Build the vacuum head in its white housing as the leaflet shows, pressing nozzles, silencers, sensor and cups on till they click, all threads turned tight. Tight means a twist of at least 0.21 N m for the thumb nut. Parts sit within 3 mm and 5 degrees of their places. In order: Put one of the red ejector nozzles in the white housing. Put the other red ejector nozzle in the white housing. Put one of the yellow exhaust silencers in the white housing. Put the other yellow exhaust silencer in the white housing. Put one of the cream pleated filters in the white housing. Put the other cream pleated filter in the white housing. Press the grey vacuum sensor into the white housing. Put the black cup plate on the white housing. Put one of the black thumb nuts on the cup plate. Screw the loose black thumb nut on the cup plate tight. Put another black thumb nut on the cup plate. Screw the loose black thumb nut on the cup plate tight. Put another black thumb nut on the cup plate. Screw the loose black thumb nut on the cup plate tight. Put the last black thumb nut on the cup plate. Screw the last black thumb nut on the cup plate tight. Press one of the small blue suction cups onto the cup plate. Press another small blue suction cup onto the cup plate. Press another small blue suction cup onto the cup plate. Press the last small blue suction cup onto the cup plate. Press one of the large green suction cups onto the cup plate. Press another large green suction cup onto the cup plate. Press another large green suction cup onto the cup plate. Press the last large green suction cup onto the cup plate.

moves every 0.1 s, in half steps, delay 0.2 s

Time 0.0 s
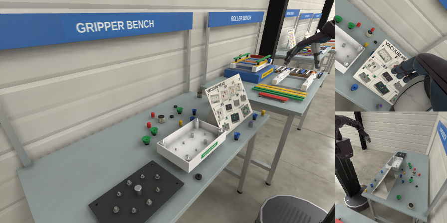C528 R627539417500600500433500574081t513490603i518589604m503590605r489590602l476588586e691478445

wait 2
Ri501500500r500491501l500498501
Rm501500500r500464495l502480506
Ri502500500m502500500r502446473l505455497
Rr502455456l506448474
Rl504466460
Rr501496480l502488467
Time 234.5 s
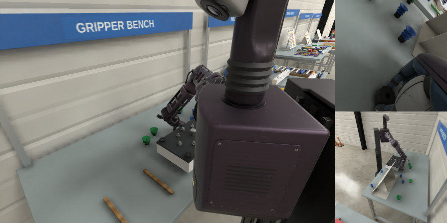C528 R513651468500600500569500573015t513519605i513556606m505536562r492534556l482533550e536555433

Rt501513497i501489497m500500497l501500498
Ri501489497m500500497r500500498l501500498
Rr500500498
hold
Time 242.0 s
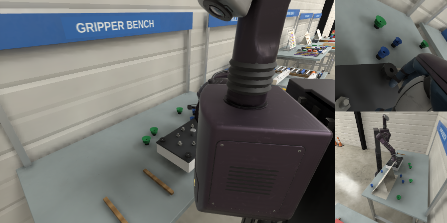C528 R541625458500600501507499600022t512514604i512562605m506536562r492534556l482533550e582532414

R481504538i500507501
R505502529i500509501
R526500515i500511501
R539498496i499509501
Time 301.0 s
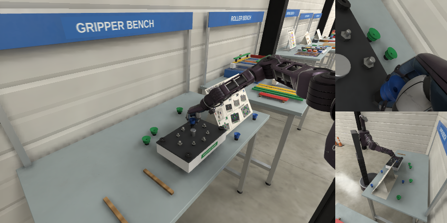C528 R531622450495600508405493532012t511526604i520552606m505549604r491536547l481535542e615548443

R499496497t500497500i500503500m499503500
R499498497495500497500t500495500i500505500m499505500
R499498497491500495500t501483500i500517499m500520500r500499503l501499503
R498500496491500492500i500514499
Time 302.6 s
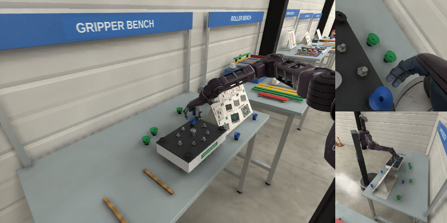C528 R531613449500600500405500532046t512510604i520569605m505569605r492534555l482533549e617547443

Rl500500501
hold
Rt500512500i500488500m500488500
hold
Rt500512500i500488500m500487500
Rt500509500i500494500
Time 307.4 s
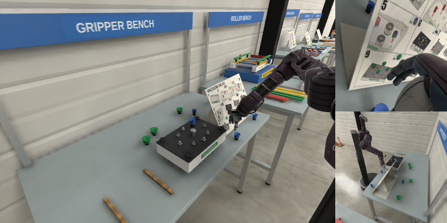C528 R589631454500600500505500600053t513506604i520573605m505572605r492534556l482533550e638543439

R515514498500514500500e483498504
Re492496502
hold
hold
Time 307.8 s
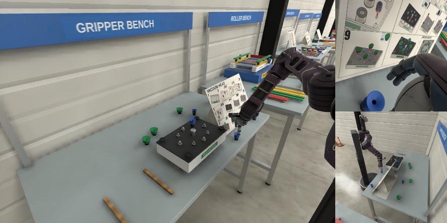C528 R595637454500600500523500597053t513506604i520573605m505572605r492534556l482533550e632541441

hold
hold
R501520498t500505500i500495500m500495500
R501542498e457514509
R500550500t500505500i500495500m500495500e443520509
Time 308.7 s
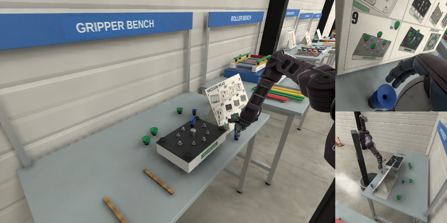C528 R596646454500600500523500597042t513512604i520567605m505566605r492534556l482533550e622544443

Rt500504500i500495500m500496500
Rt500504500i500495500m500495500
R498500499t500504500i500495500m500496500
Rt499504500i500495500m500496500
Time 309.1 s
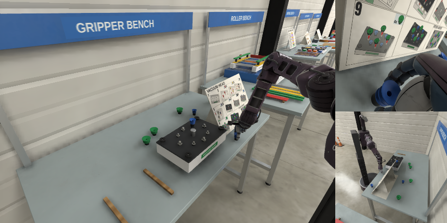C528 R596648454500600500523500597031t513516604i520560605m505560605r492534556l482533550e620545443

Rt499504500i500495500m500495500
Rt500499500i500499500
Rt500499500m500495500
Rt501507499i499496499m500498499r500500499
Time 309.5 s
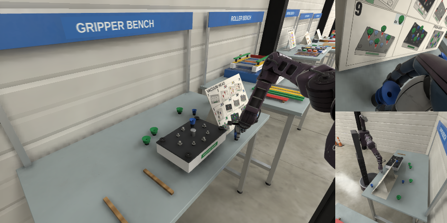C528 R596648454500600500523500597023t512520605i520556606m505555605r492534556l482533550e620545443

R498486496500498500500t501516496i499492498m500497498r500500497l501500498
R493460496500494500500t501513497i499494498m500499498
R488440493500486500500t501513497i499493498m500496498
R480432490500474500500t501513497i499492498m500495498r500500498l501500498
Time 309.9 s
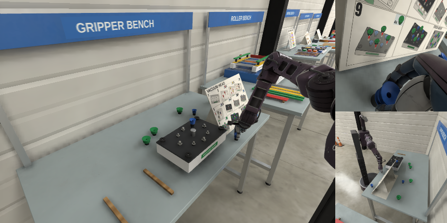C528 R595646454500600500522500598021t512521604i520555606m505554605r492534554l482533549e623543443

R472436488500464500500t502514497i499491498m500494498r500500498
R468444487500460500500t502515495i499490497m500493497r500500498l500500498
R468450487500460500500t502516495r500500498l500500498
R468452487502462501500t502517495i499489497m499492498r500500498
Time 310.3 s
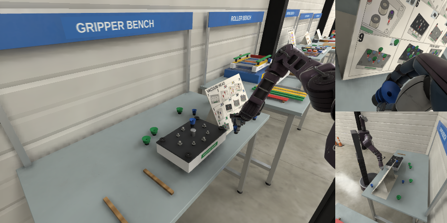C528 R592634452500600500506500600019t512523604i520554605m505554604r492533552l483533547e630537441

R469452486500462500500m499492498r500500498l500500498
R467454485500460500500e524474487
R467456485500460500500
R469456486500462500500r500501499l500501499
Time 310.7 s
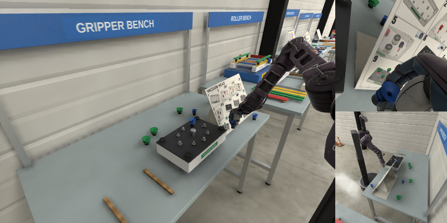C528 R586624450500600500478500598016t512524604i521553605m505552605r492533550l482533545e635530439

R469460486500462500500
R464466482499462502500
R460474480499462502500
R457480478500462500500r500501499l500501499
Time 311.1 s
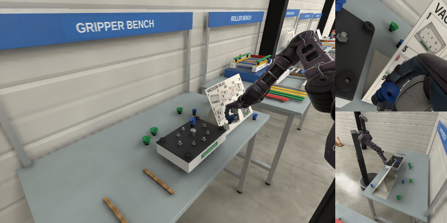C528 R579615448501600500452500588015t513524604i521552605m505552605r492534549l482534544e638524436

R455484477500462500500
R452488475500462500500
R452488475499460502500
R452490475499460502500r499501499
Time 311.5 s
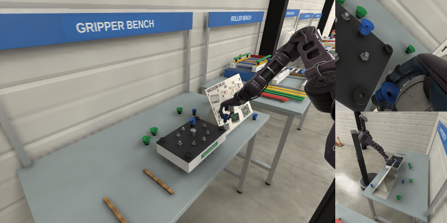C528 R571611444501600500430500571015t513524604i521552605m505551605r492535548l482535543e636521435

R452490475500462500500
R451490472500462500500
R452490475500462500500
R452490475499462502500
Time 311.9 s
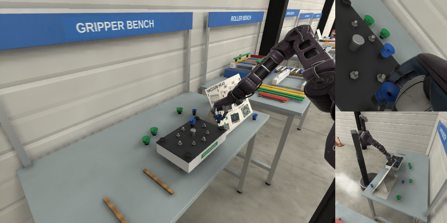C528 R561609439500600500412500548015t513524604i521552605m505551605r491536547l482535543e631520436

R457490478499466502500
R465492481500472500500
R476494485500480500500
hold
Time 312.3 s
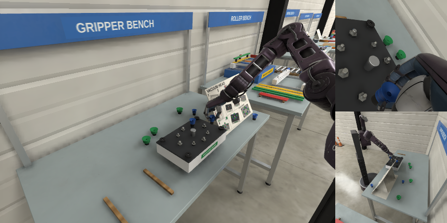C528 R551607434500600500403500523015t513524604i521552605m505551605r491536547l482535543e623517437

R498498496
hold
hold
R498522499
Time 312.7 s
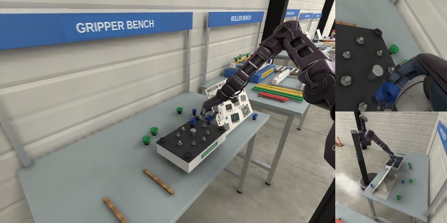C528 R548606433500600500401500515015t513524604i521552605m505551605r491536547l482535543e619516437

R497544501
R497550501
R500542500
R501528498
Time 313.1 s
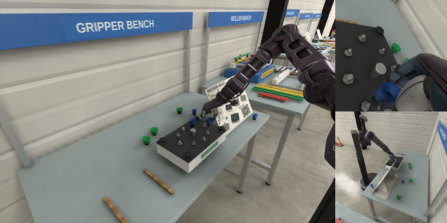C528 R548610433500600500401500515015t513524604i521552605m505551605r491536547l482535543e619521438

R499518497502500501500
R499514497
R499512497i498490496
hold
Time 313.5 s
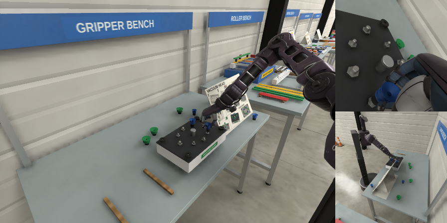C528 R548618433500600500401500515015t513524604i521552605m505551605r491536547l482535543e619528441

hold
hold
hold
hold
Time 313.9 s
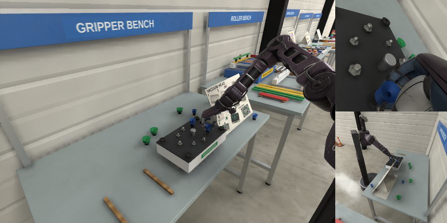C528 R548619433500600500401500515017t512523604i521553605m505552605r491536547l482535543e618529441

hold
R501502498t501510498i498494499m500497499
Rt500501500i500499500m500499500
R499500497t500498500i500502500m500502500
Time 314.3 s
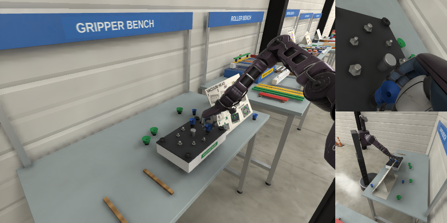C528 R548619433500600500401500515019t512521605i521554605m505552605r491536547l482535543e618529441

R499498497t500497500i500503500m500504500
R499496497t501491499i500511499m500512499r500500501l500500501
Rt501489499i499513499m500515499r500498505l500498504
R500492496t501493500i499510500m500511500r500499504l500499503
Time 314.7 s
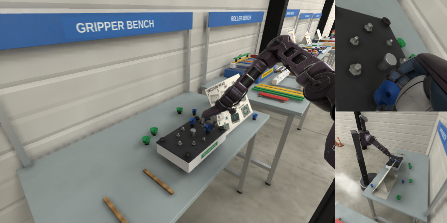C528 R548619433500600500401500515025t512518605i521557606m505555605r491536547l482535543e618529441

R500486496t500498500i499504500l501499505
R500478496r500500502
R499474497l501499503
R499476497m500499500r500500502l500499502
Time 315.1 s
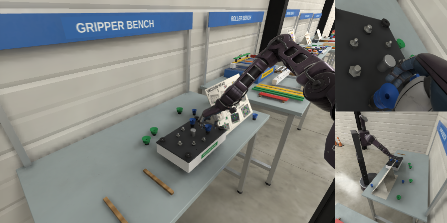C528 R548618433500600500401500515046t513510604i520568606m505568605r491534551l482534546e619528441

R501480498r500500502l500500501
R501488498l500500501
Rr500500502
hold
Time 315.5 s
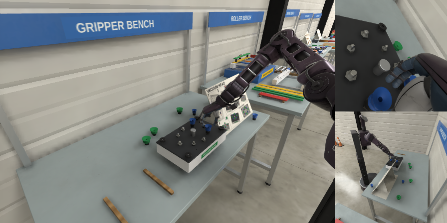C528 R548613433500600500401500515044t513511604i520568605m505568605r491534553l482533549e619523439

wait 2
Rt500506500i500494500m500494500
Rt500512500i500488500m500488500
Rt500512500i500488500m500488500
Rt500511500i500492500m500490500
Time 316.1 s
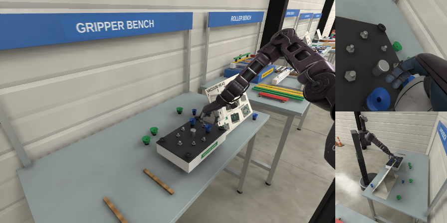C528 R548612433500600500401500515039t513513604i520565605m505565605r491534555l482533550e620523439

Rt500503500i500494500
Rt500503500
Rt500502499i500498499m500498499
Rt501515496i499493498m500492497r500500499l501500499
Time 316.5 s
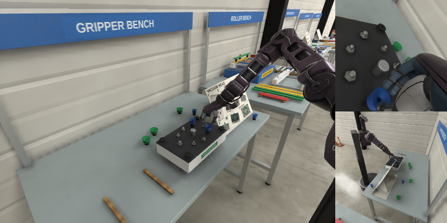C528 R548612433500600500401500515017t513524604i520555606m505553605r491534555l482533550e620523439

R499500497t500504499i500497499m500497499r500499500l501500500
R499506497t501512496i499493498m500494498r500500498l500500498
R499512497t499494502i500504501m500505502r500500501l500500501
R498516499
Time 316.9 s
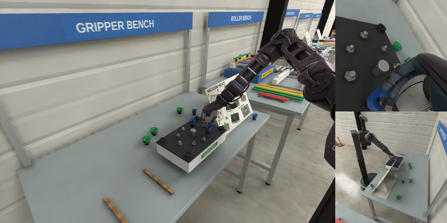C528 R548612433500600500401500515003t513533602i519548604m505548603r491534555l482533549e620523439

R499516497
R501518498t500494502
R501524498t500493502i501504501
Rt500492503i501504502m501503502
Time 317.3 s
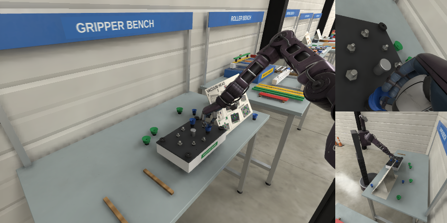C528 R548614433499600500401499515006t513532603i519549604m505550604r491534555l482533550e619525440

R498520499t500491503
R498510499t500490503i502505502m501504502
R498500499t500488503
R499490497i502506502
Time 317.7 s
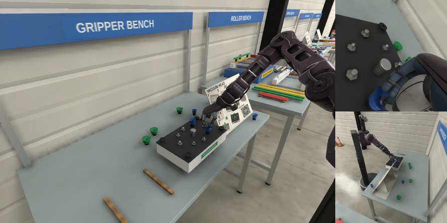C528 R548614433499600500401499515006t513532603i519550605m505550604r491534555l482533550e619526440

R500484496t499489501m500503501
R500484496t499497500i499499500m500499500
Rt500504499i499497499
Rt500506499m499498499
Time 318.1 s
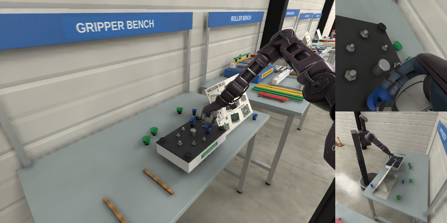C528 R548613433500600500401500515021t513521606i521555607m506554606r491534555l482533550e619523439

hold
Rt500503499
R499500497
R501498498t500495500i500506500m500506500
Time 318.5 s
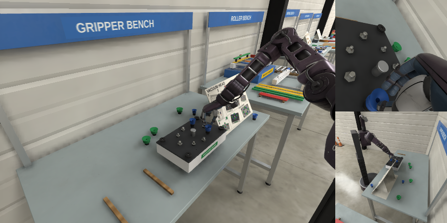C528 R548612433500600500401500515015t513525605i520553606m505553605r491534555l482533550e620522439

R509482505500506500500t500482500i500518500m500518500
R521470515500514500500t500481500i500519500m500519500
R537476527500526500500
R551492536500534500500
R557506542500538500500
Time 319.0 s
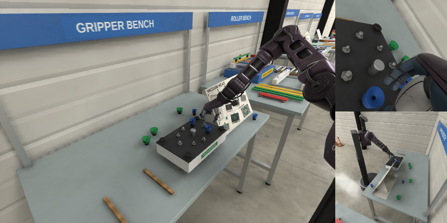C528 R550609434500600500402500519041t513513605i520567606m505567605r491534555l482533550e622519438

R557514545501540498500
R555518543501540498500
R557518542501538498500
R556518542500538500500
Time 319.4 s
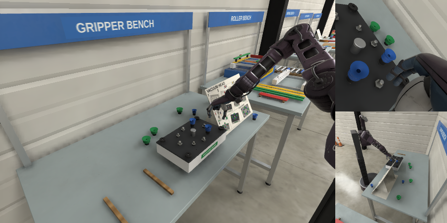C528 R561609443500600500410500544053t513507604i520572606m505572605r491534555l482533550e632519436

R557518545500540500500
R556518542501540498500
R555518543501540498500
R555518543501538498500
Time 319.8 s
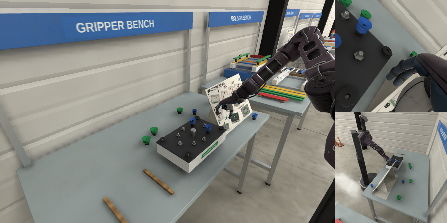C528 R573613452499600499426500567053t513507604i520572606m505572605r491534555l482533550e639522435

R554518542501538498500
R555518543501540498500
R557518542500540500500e518518497
R557518542500538500500
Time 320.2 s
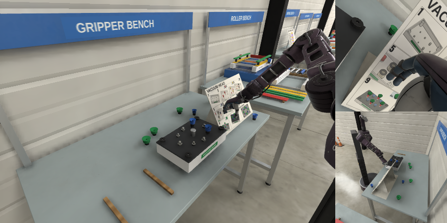C528 R587617463500600500451500587053t513507604i520572606m505572605r491534555l482533550e644524434

R555518543501538498500
R555518543501540498500
R554518542501540498500
R555518543501540498500
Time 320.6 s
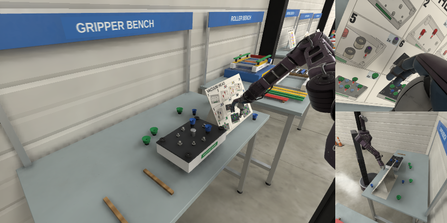C528 R597621471500600499474500597053t513507604i520572606m505572605r491534555l482533550e647527433

R555518543502538501500
R555518543502538501500
R555518541501538498500
R555518543501540498500e487520510
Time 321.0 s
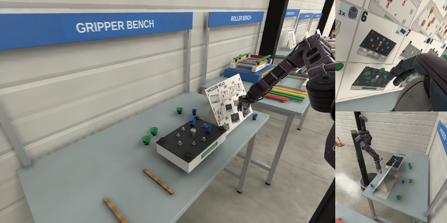C528 R611625482499600500505500600053t513507604i520572606m505572605r491534555l482533550e646530434

R555518543501540498500e487522510
R555518543501540498500e481522512
R557518542501540498500e476522513
R555518541500538500500e472528515
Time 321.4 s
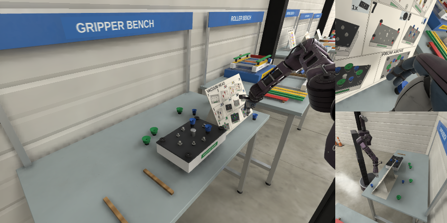C528 R623630491500600500533500594053t513507604i520572606m505572605r491534555l482533550e643534437

R554518542500538500500e473534514
R555518543501538498500
R554516542501538498500
R545512537501532498500
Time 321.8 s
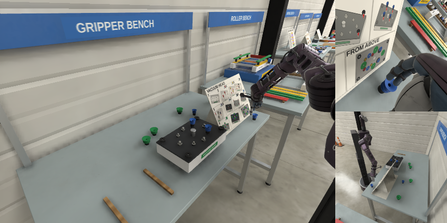C528 R635634500499600499558501581053t513507604i520572606m505572605r491534555l482533550e638540439

R534508528501526498500
R519504512e511540497
R504500500501504498500
hold
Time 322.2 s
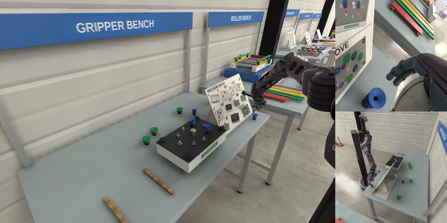C528 R643637507499600499573501568053t513507604i520572606m505572605r491534555l482533550e635547441

hold
hold
hold
hold
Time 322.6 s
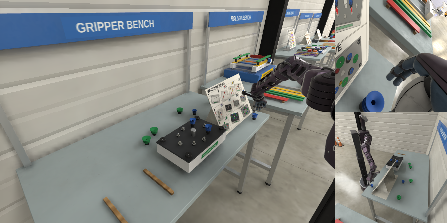C528 R644637508500600500575500566053t513507604i520572606m505572605r491534555l482533550e637550440

R498496496
hold
hold
hold
R498518496t500506500i500496500m500495500e525546490
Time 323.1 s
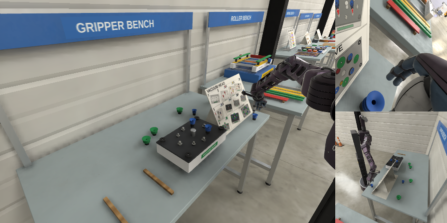C528 R644637508500600500575500567053t513507604i520572606m505572605r491534555l482533550e637549440

R499538497e536580480
R500550496m500495500e524590477
R499544494t500504500i500496500m500495500e507576481
R496530495t500504500i500495500m500495500e498554487
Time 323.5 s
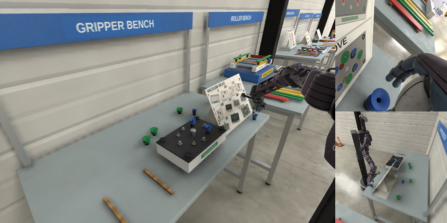C528 R644642508500600500575500567045t513511604i520569606m505568605r491534555l482533550e641557438

R496516495t500504500i500495500m500495500e495530492
R499506494t500504500i500494500m500495500e499520497
R499500497t500504500i500494500m500495500e499512497
Rt500504500i500494500m500495500e499510497
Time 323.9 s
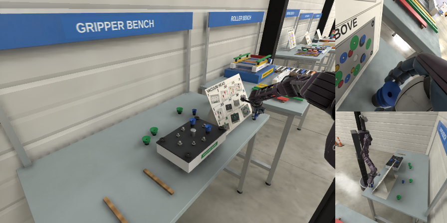C528 R644648508500600500575500567035t513515604i520564606m505563605r491534555l482533550e642568435

Rt500504500i500493500m500495500
Rt500504500i500493500m500495500
Rt500504500i500493500m500495500
Rt500501500i499497499m500499500
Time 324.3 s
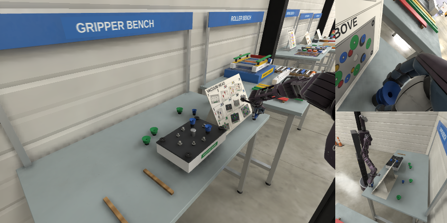C528 R644648508500600500575500567025t513519605i520556606m505557605r491534555l482533550e643570434

Rt500508498i499496498m500498498r500500499l500500499
Rt501515496i498493497m500495497r500500497l500500498
R495484492500498500500t502520494i499491497m500493497l501500498e512498496
R487460487500494500500t502518495l501500498e533482492
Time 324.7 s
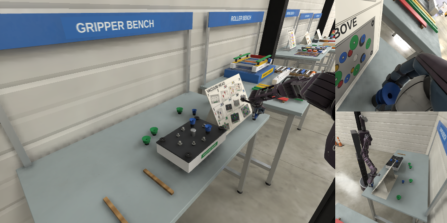C528 R644648508500600500575500567022t513520605i520554605m505555605r491534555l482533550e643570434

R474446474500484500500i499490497m500492497r500500498l501501498e547462489
R454444460500472500500i498489497r500500498
R438450448500464500500r500500498l500500498
R431460441500460500500
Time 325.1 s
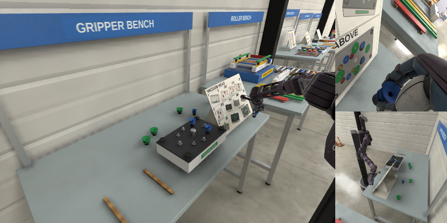C528 R640640505500600500569500572018t513523604i521553605m505554604r492534552l482533547e649566433

R431468441500460500500i498491497m500493498r500500498l500500498
R432472442499460502500
R432474442499460502500
R432474442499460502500r500501498l500501498e514478492
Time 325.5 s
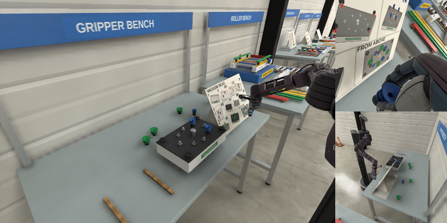C528 R627632493501600501547499588017t513523604i520552605m505553604r492534550l482533545e657555430

R432472442497458501500e511486493
R432472442498458499500
R432474442500460500500
R431474444499460502500
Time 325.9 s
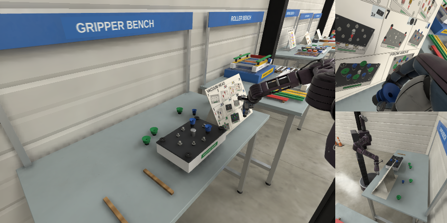C528 R613627482500600500519500598016t513524604i520552605m505553605r492535548l482534543e661550428

R431472444499460502500r500501499l500501499
R434472443500460500500e492486505
R434472443500460500500e492492505
R434474443498460499500
